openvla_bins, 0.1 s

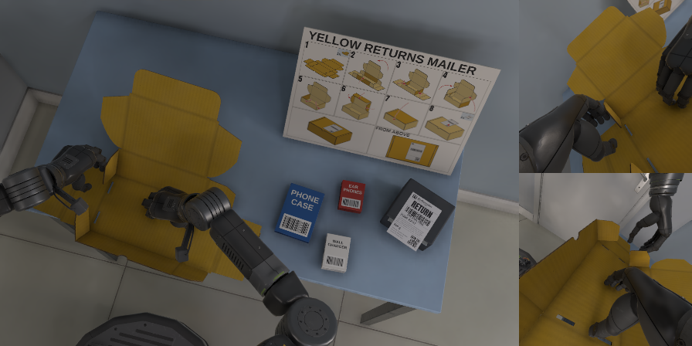R -207 111 1318, -1 31 95, -94 -34 10, 83, tips 14 0 125, 21 95 126, 4 101 125, -13 99 122, -28 99 105. L -381 7 1292, 3 30 95, -46 85 -25, 36, tips 16 -21 124, 21 -72 125, 4 -73 125, -12 -73 122, -28 -75 110. Base. Camera 2082, 1 -32 -95

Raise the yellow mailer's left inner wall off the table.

128 128 128 128 128 128 180 129 127 128 128 128 128 128 128 128 128 128 128 128 128 128 127 127 128 128 128 127 97 128 128 128 128 128 128 128 128 128 128 128 128 128 128 128 128 128 128
